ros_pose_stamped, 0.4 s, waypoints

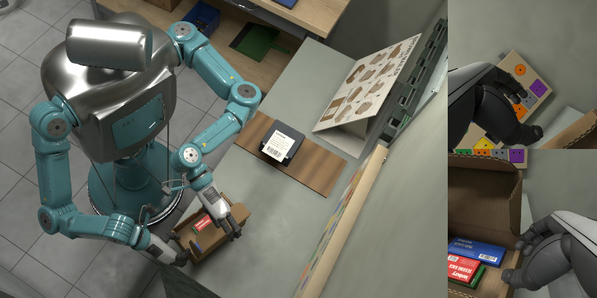R 552 -153 922, 3 63 -78, 99 -12 -6, 36, tips 19 20 124, 22 71 125, 4 73 125. L 632 -66 1089, 51 -1 -86, -86 3 -51, 50, tips 15 -14 124, 21 -79 125, 4 -79 125. Base. Camera 829 -365 2209, -30 36 -88, 67 74 8
right_pose: {position: {x: 0.5519, y: -0.1534, z: 0.9218}, orientation: {x: -0.711, y: -0.620, z: -0.230, w: 0.241}}
right_gripper: {position: 0.0364}
right_thumb: {thumb_x: 0.0188, thumb_y: 0.0202, thumb_z: 0.1244}
right_index: {index_x: 0.0222, index_y: 0.0708, index_z: 0.1247}
right_middle: {middle_x: 0.0039, middle_y: 0.0725, middle_z: 0.1249}
left_pose: {position: {x: 0.6318, y: -0.0663, z: 1.0891}, orientation: {x: -0.672, y: 0.692, z: -0.188, w: 0.184}}
left_gripper: {position: 0.0498}
left_thumb: {thumb_x: 0.0150, thumb_y: -0.0142, thumb_z: 0.1239}
left_index: {index_x: 0.0207, index_y: -0.0791, index_z: 0.1254}
left_middle: {middle_x: 0.0039, middle_y: -0.0789, middle_z: 0.1250}
base: {forward: 0.0000, left: 0.0000, turn_left: 0.000}

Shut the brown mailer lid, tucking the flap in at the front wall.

right_pose: {position: {x: 0.5512, y: -0.1525, z: 0.9073}, orientation: {x: -0.715, y: -0.619, z: -0.219, w: 0.242}}
right_gripper: {position: 0.0362}
right_thumb: {thumb_x: 0.0114, thumb_y: 0.0221, thumb_z: 0.1236}
right_index: {index_x: 0.0207, index_y: 0.0734, index_z: 0.1258}
right_middle: {middle_x: 0.0039, middle_y: 0.0726, middle_z: 0.1249}
left_pose: {position: {x: 0.6264, y: -0.0669, z: 1.0784}, orientation: {x: -0.675, y: 0.695, z: -0.178, w: 0.173}}
left_gripper: {position: 0.0497}
left_thumb: {thumb_x: 0.0149, thumb_y: -0.0141, thumb_z: 0.1239}
left_index: {index_x: 0.0209, index_y: -0.0786, index_z: 0.1256}
left_middle: {middle_x: 0.0039, middle_y: -0.0788, middle_z: 0.1250}
